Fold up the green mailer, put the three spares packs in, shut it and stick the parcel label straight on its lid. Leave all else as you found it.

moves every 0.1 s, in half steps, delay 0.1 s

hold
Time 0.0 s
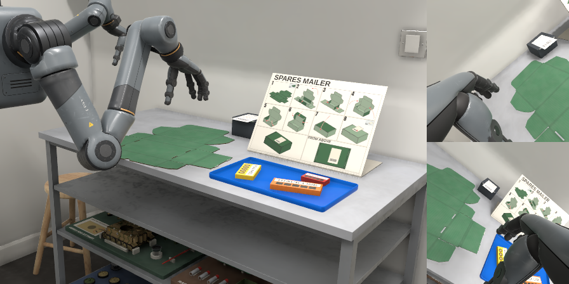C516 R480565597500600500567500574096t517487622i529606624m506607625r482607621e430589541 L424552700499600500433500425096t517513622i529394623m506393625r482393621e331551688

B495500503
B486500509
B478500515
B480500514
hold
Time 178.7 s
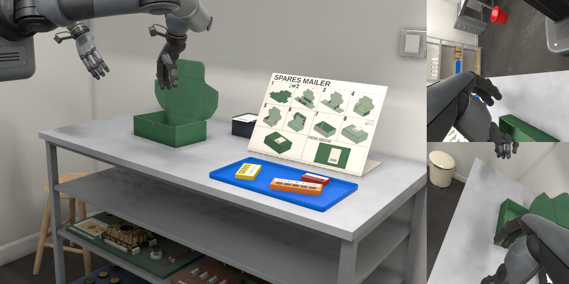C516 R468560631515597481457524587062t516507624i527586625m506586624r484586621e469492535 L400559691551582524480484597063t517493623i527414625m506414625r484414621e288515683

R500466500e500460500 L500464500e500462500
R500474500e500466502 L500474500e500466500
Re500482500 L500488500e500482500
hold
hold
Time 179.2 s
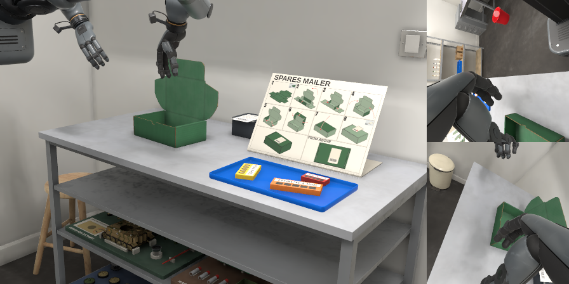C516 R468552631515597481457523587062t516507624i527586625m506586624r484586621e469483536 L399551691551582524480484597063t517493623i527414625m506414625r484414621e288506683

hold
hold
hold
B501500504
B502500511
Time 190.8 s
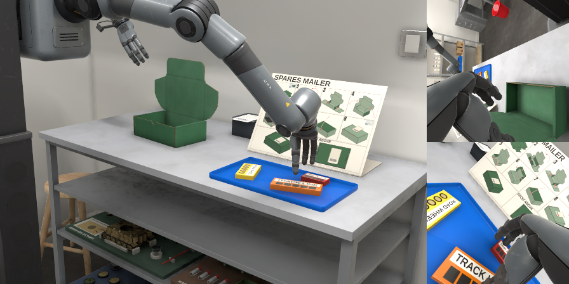C516 R563608578500600500533500595073t516502624i528592625m506592624r483592621e489507542 L431551722552582523482484597063t517493623i527414625m506414625r484414621e319506716

hold
hold
R496520483500502500500t500499500i500501500m500501500r500501500
R493538467
R491544466500502500500
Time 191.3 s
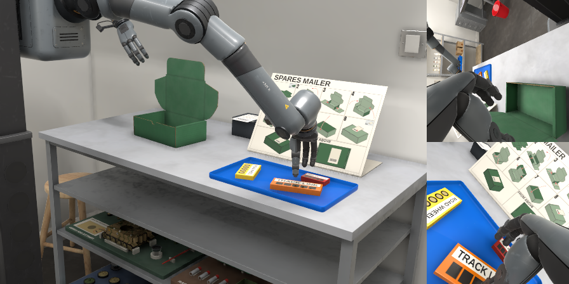C516 R562610575500600500533500594074t516502624i528592625m506592624r483593621e489508542 L431551722552582523482484597063t517493623i527414625m506414625r484414621e319506716

R495540477
R498536490
R498530498
R500518500
R500506500
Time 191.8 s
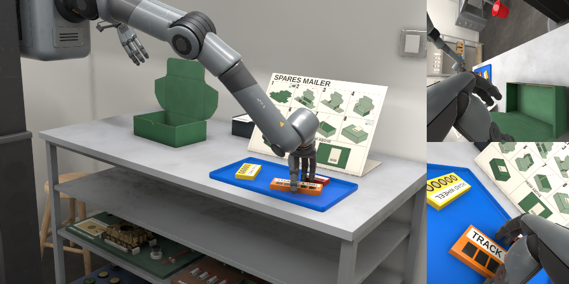C516 R561620571500600500534500594075t516501624i528592625m506593624r483593621e487517544 L431551722552582523482484597063t517493623i527414625m506414625r484414621e319506716

hold
Rt501502500i500497500m500497500r500498500
R500500500t501508500i499491500m500491500r501492500
Rt500511500i499487500m500488500r501488500
Rt500511500i499488500m500488500r501488500
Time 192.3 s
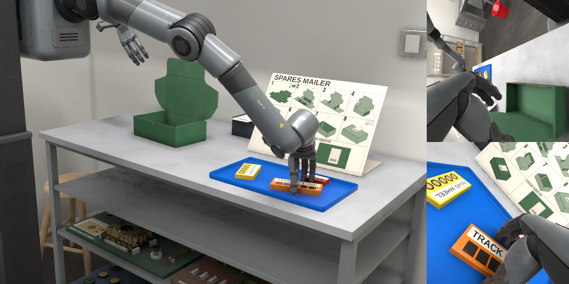C516 R561620571500600500534500594065t517505624i527587625m506587624r484588621e487518544 L431551721552582523482484597063t517493623i527414625m506414625r484414621e319506716

Rt500510500i499494500m500490500r501489500
Rt500498500i500499500m500495500r500495500
Rt500502500i500498500m500501500r500499500
Rt500509499i500495499m500500499r500499500
Rt501517498i499492499m500499499
Rm500496499
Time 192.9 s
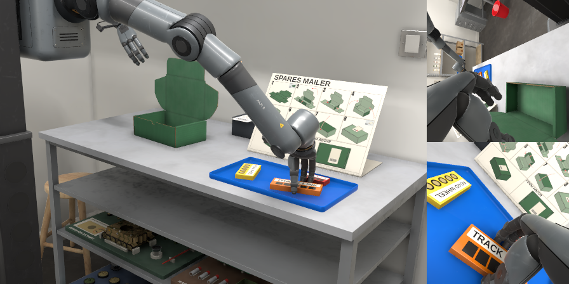C516 R561620571500600500534500594051t517511624i526579624m506580624r485579621e487518544 L431551722552582523482484597063t517493623i527414625m506414625r484414621e319506716

Rt501517498i499490499m500494499r500498499
Ri499489499
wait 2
R500458500
R498420502500502500500
R485412520
R465430547500504500500
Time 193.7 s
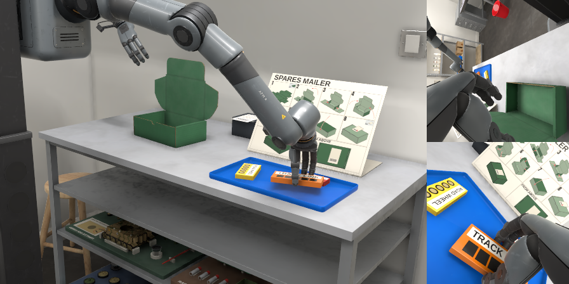C516 R561612571500600500535500594050t517512624i526578625m506579624r485579621e488509540 L431551722552582523482484597063t517493623i527414625m506414625r484414621e319506716

R450444573500506500500
R438458590500508502500
R432466599502508502500
R430474599502508500500
R430482599502508500500
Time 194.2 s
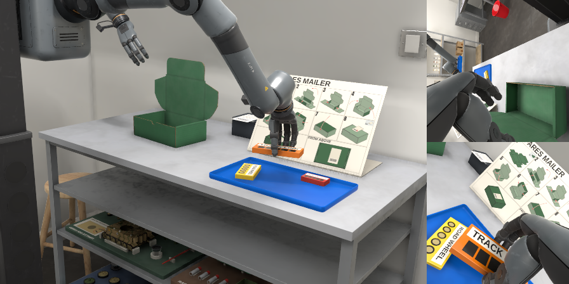C516 R548598591500600500540500592050t517512624i526578625m506579624r485579621e485490534 L431551722552582523482484597063t517493623i527414625m506414625r484414621e319506716

R430488601502508502500
R432492601500508502500
R430496603500508500500
R428496602500508500500e516520525
R430496599500510500500e518532529
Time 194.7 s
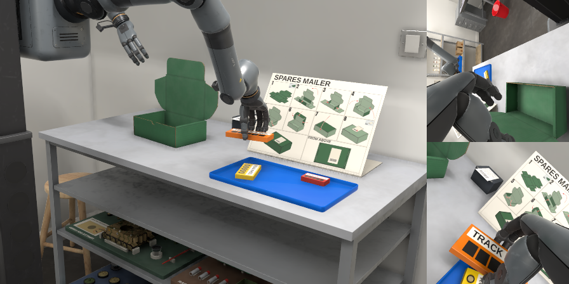C516 R529595619500600500548500588050t517512624i526578625m506579624r485579621e488489538 L431551721552582523482484597063t517493623i527414625m506414625r484414621e319506716

R428494600500508500500e521536538
R430492601500508500500e523538546
R430494601500508500500e524542556
R430496603500508500500e522548566
R428498598500508500500e519548574
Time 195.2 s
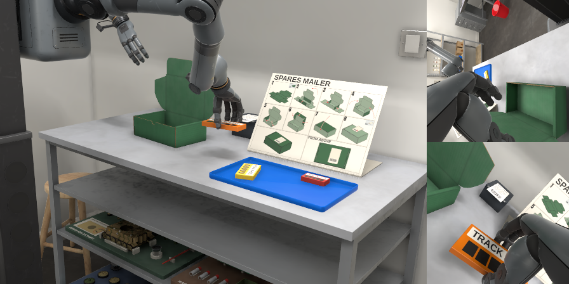C516 R510594646499600500555500583050t517512624i526578625m506579624r485579621e493498549 L431551721552582523482484597063t517493623i527414625m506414625r484414621e319506716

R426496598500510500500
R423500596500510498500
R421502593500508498500
R419504593502508500500e492552596
R417504591502508500500e484544603
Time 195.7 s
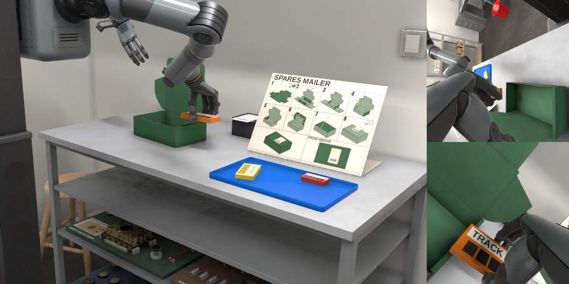C516 R490595673500600500562500578050t517512624i526578625m506579624r485579621e496513571 L431551722552582523482484597063t517493623i527414625m506414625r484414621e319506716

R418504589500508500500e474544603
R417504591500508500500e464542606
R416504590500508498500e454538606
R423504583500508498500e449530597
R452502551502506500500e465518559
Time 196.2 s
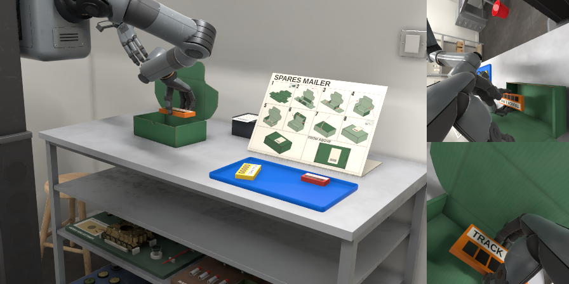C516 R468596698500600500568500573050t517512624i526578625m506579624r485579621e488524599 L431551722552582523482484597063t517493623i527414625m506414625r484414621e319506716

R483500516e489504519
R500500498
hold
hold
hold
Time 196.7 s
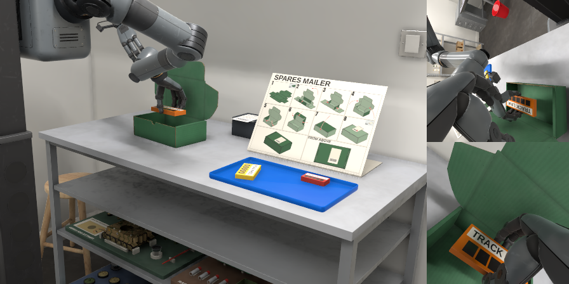C516 R462597704500600501570500571050t517512624i526578625m506579624r485579621e484526607 L431551721552582523482484597063t517493623i527414625m506414625r484414621e319506716

hold
hold
R500500498
hold
hold
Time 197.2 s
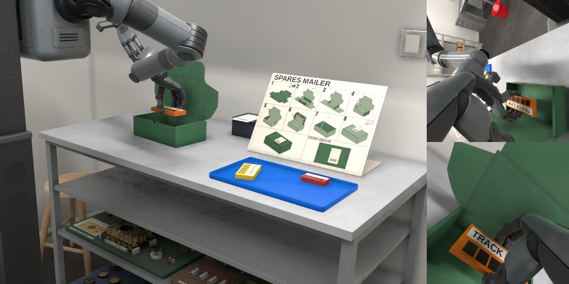C516 R461597704500600501570500571050t517512624i526578625m506579624r485579621e484526607 L431551722552582523482484597063t517493623i527414625m506414625r484414621e319506716

hold
R503540505
R507580507t500516498r500499500
R505594505
R505586505e470532512
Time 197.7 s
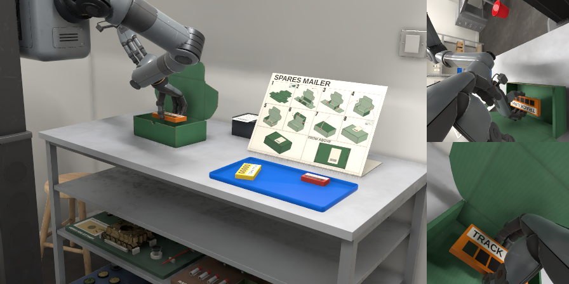C516 R462605705500600500570500571050t517512624i526578625m506579624r485579621e481530608 L431551722552582523482484597063t517493623i527414625m506414625r484414621e319506716

R504568503e476522513
R500546500t501513499i500493499m500496500
R498526500t500504500i500498500m500499500r500499500
Rt500499500i500501500m500501500r500501500
Rt500499500i500502500r500502500
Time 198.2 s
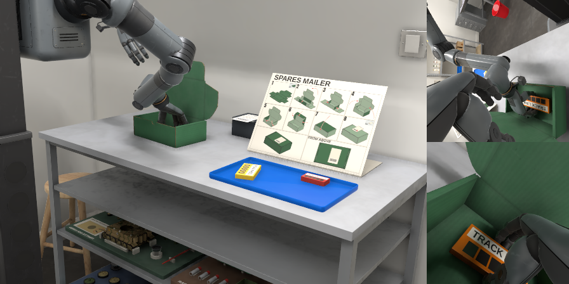C516 R463621706500600500570500571050t516511624i526578625m506579624r485579621e475536610 L431551722552582523482484597063t517493623i527414625m506414625r484414621e319506716

Rt500498500i500502500m500502500r500503500
Rt500498500i500502500m500503500r500503500
Rt501494500i501507500m500507500r499506500
Rt501491500i501511500m500511500r499508500
Rt501491500i501512500m500511500
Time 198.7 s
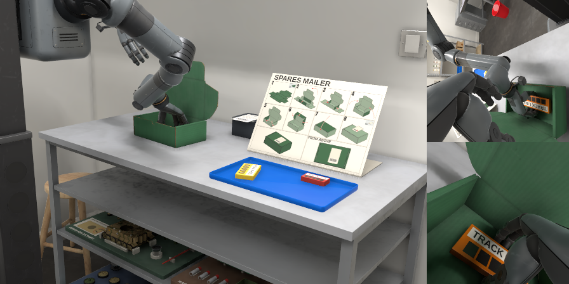C516 R463621706500600501570500571060t516507624i527583625m506584624r484585621e475536610 L431551722552582523482484597063t517493623i527414625m506414625r484414621e319506716

Rt501494500i501509500m500509500
Rt500501500i500501500r500501500
Rt500503500i500497500
hold
Ri500499500m500501500
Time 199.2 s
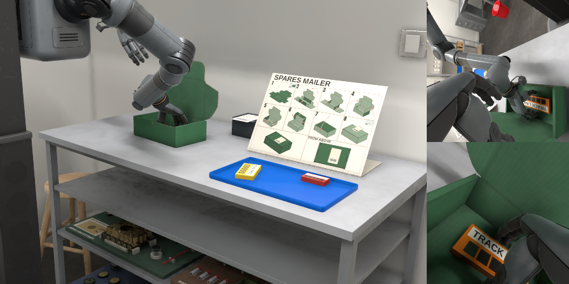C516 R463621705500600501570500571073t517502624i528591625m506593624r484590621e475536610 L431551721552582523482484597063t517493623i527414625m506414625r484414621e319506716

Rt500509500i500497500m500497500
R502494500t501515500i500494500m500494500
R498456498t501517500i499492500m500493500
R497412495t500495500i500502500m500499501
R497392491e540454488
R497412491e531458493
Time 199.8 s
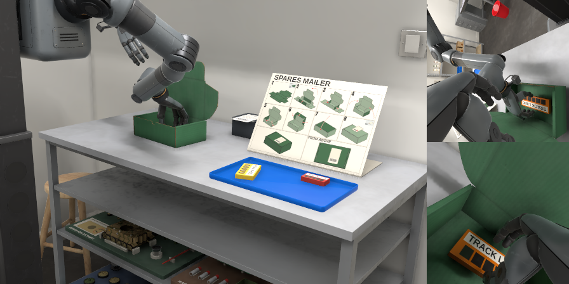C516 R462612705500600501570500571053t517516624i527584625m506587624r484590621e479533608 L431551722552582523482484597063t517493623i527414625m506414625r484414621e319506716

R499456496498500500500m500501500
hold
hold
R514478476500506500500
R532460448500514500500
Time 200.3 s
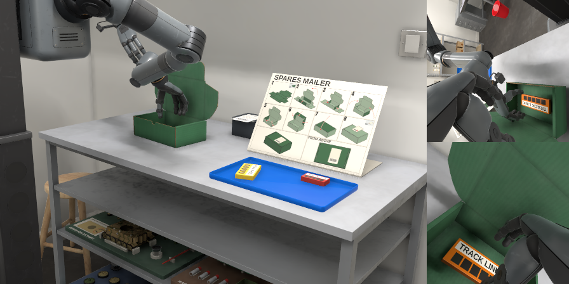C516 R462601704500600500570500571069t517504624i527589625m506589625r484590621e483528607 L431551722552582523482484597063t517493623i527414625m506414625r484414621e319506716

R556468426500524500500
R572486414500530500500e533484428
R582496411500530500500e530480424
R582498413498530500500e524480423
R582498411498532500500e520478424
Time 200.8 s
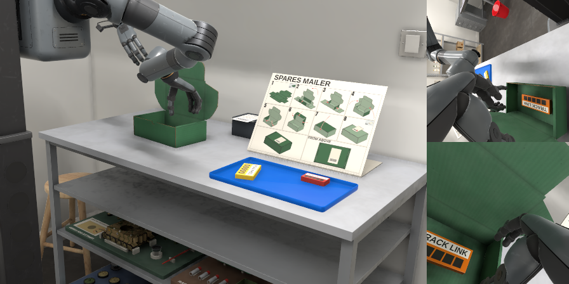C516 R477595685500600501584500555069t517504624i527589625m506590625r484590621e491524590 L431551721552582523482484597063t517493623i527414625m506414625r484414621e319506716

R581498409498532500500e515476425
R575498406500532500500e509476425
R569500403500532500500e505472426
R564504400498530500500e503468428
R560506396498530500500e499464427
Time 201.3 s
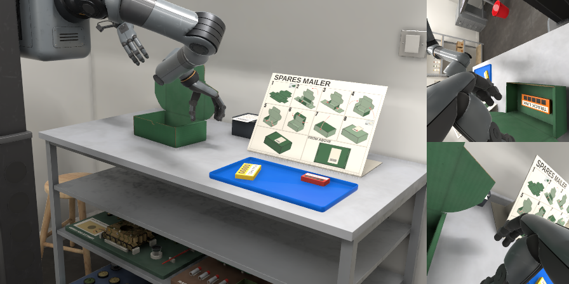C516 R498594660500600501596500528069t517504624i527589625m506590625r484590621e495517569 L431551722552582523482484597063t517493623i527414625m506414625r484414621e319506716

R556506395500530500500
R556506395500530500500
R556506395498530500500
R557508393498532500500
R554516397500532500500e487462455
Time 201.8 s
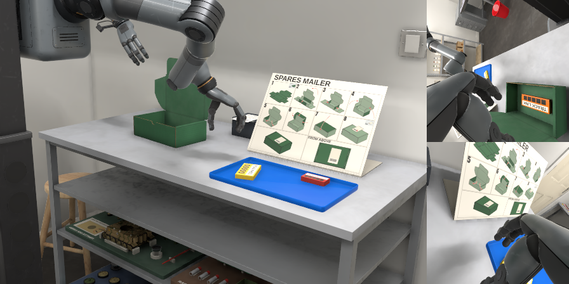C516 R514596632500600500600500500069t517504624i527589625m506590625r484590621e493507550 L431551721552582523482484597063t517493623i527414625m506414625r484414621e319506716

R553528401500530500500e489470468
R553540403498530500500
R546546410498528500500
R529530444500518500500
hold
